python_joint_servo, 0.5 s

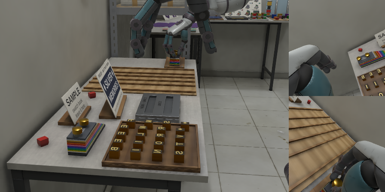R joints 64 87 -52 111 83 -39 0, 628 -477 78, 2 1 -100, 91 41 2, 13, tips 22 43 152, 34 75 154, 8 77 154. L joints 60 95 -24 127 72 -70 50, 580 468 291, 0 0 -100, -98 -20 0, 119, tips 22 14 152, 30 -130 154, 6 -130 154. Torso joints 444. Base. Camera 545 1114 415, 14 -93 -34, -99 -15 0
right.servo_j([1.114, 1.521, -0.899, 1.941, 1.444, -0.687, -0.005])
right.gripper.move(0.013)
right.move_thumb(0.022, 0.043, 0.152)
right.move_index(0.034, 0.075, 0.154)
right.move_middle(0.008, 0.077, 0.154)
left.servo_j([1.056, 1.659, -0.420, 2.215, 1.256, -1.224, 0.873])
left.gripper.move(0.119)
left.move_thumb(0.022, 0.014, 0.152)
left.move_index(0.030, -0.130, 0.154)
left.move_middle(0.006, -0.130, 0.154)
torso.move(0.444)
base.move(0.000, 0.000, 0.000)

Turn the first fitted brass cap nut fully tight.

right.servo_j([1.098, 1.525, -0.895, 2.020, 1.112, -0.747, 0.518])
right.gripper.move(0.001)
right.move_thumb(0.024, 0.061, 0.146)
right.move_index(0.032, 0.065, 0.151)
right.move_middle(0.008, 0.065, 0.149)
